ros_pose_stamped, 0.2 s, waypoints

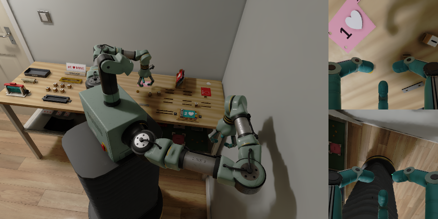R 394 -332 230, 0 0 -100, -87 -49 -1, 36, tips 0 -26 133, 23 13 133, -23 13 133. L 468 424 66, -1 0 -100, 68 -73 0, 37, tips 0 26 133, 23 -13 133, -23 -13 132. Base. Camera -212 -601 990, 47 55 -69, 78 -62 5
right_pose: {position: {x: 0.3940, y: -0.3323, z: 0.2305}, orientation: {x: -0.862, y: 0.507, z: -0.001, w: 0.003}}
right_gripper: {position: 0.0359}
right_thumb: {thumb_x: 0.0000, thumb_y: -0.0260, thumb_z: 0.1328}
right_index: {index_x: 0.0225, index_y: 0.0128, index_z: 0.1326}
right_middle: {middle_x: -0.0225, middle_y: 0.0128, middle_z: 0.1326}
left_pose: {position: {x: 0.4676, y: 0.4239, z: 0.0659}, orientation: {x: 0.931, y: 0.365, z: -0.004, w: 0.000}}
left_gripper: {position: 0.0370}
left_thumb: {thumb_x: 0.0000, thumb_y: 0.0261, thumb_z: 0.1328}
left_index: {index_x: 0.0231, index_y: -0.0135, index_z: 0.1330}
left_middle: {middle_x: -0.0231, middle_y: -0.0134, middle_z: 0.1325}
base: {forward: 0.0000, left: 0.0000, turn_left: 0.000}

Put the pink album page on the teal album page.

right_pose: {position: {x: 0.3943, y: -0.3324, z: 0.2303}, orientation: {x: -0.862, y: 0.507, z: -0.001, w: 0.004}}
right_gripper: {position: 0.0367}
right_thumb: {thumb_x: 0.0000, thumb_y: -0.0258, thumb_z: 0.1328}
right_index: {index_x: 0.0228, index_y: 0.0129, index_z: 0.1327}
right_middle: {middle_x: -0.0228, middle_y: 0.0129, middle_z: 0.1327}
left_pose: {position: {x: 0.4924, y: 0.4515, z: 0.0615}, orientation: {x: 0.781, y: 0.625, z: 0.000, w: 0.002}}
left_thumb: {thumb_x: 0.0000, thumb_y: 0.0256, thumb_z: 0.1328}
left_index: {index_x: 0.0238, index_y: -0.0138, index_z: 0.1329}
left_middle: {middle_x: -0.0229, middle_y: -0.0134, middle_z: 0.1325}
base: {forward: 0.0001, left: 0.0000, turn_left: 0.000}
